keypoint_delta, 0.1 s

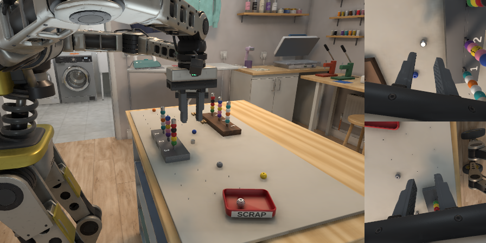R 21 196 591, 0 100 0, -95 0 -30, 30. L 33 281 842, 0 100 0, -100 0 7, 30. Base. Camera 1213, 0 33 94, 100 0 0

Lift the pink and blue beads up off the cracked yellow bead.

R500500500 L472461492500501506498501496 B500500500
